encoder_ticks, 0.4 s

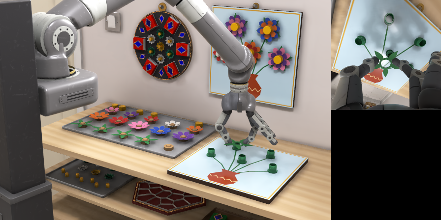R joints 0 62 -35 90 35 49 -18, 609 -254 897, 2 -2 -100, 63 -78 3, 35, tips 0 -32 176, 30 119 162, 0 27 178, -30 118 163. Torso joints 903. Base. Camera -680 -1134 1527, 69 65 -32, 69 -72 1
2046,2758,1648,3070,2447,2604,1839,35,0,-32,176,30,119,162,0,27,178,-30,118,163,903,0,0,2048

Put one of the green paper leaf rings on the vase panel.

2145,2841,1618,2902,2419,2700,1847,21,0,-29,175,30,120,162,0,24,177,-30,119,162,902,0,0,2048
